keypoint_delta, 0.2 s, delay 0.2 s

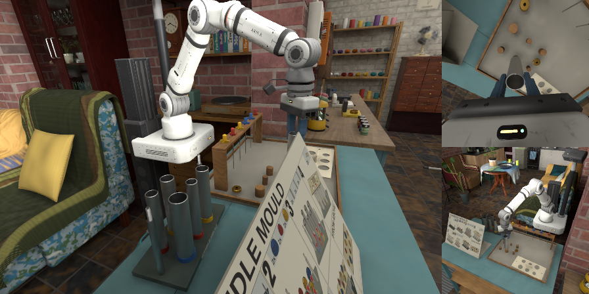R 206 229 592, 1 100 0, -27 0 96, 37. Base. Camera 416, -2 39 92, 100 5 0

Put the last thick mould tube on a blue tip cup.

R440427479491500537511500465 B500500500
